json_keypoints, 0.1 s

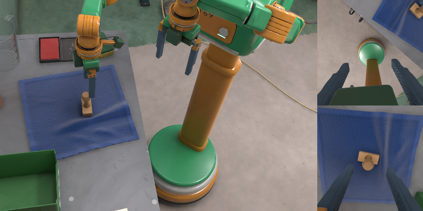R 434 -214 1012, 2 -1 -100, 62 78 0, 62. L 329 -12 1169, 0 0 -100, 0 -100 0, 80. Camera 959 266 1910, -53 -25 -81, -56 82 11
{"right": {"points": [430.8, -212.7, 1132.0, 408.0, -246.3, 1011.9, 459.0, -182.0, 1012.2]}, "left": {"points": [329.7, -11.9, 1288.8, 329.3, -61.7, 1168.7, 329.3, 38.3, 1168.9]}}

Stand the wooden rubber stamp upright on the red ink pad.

{"right": {"points": [432.8, -217.2, 1123.6, 410.1, -250.7, 1003.4, 461.0, -186.4, 1003.8]}, "left": {"points": [329.8, -11.8, 1288.7, 329.3, -61.5, 1168.6, 329.3, 38.5, 1168.9]}}
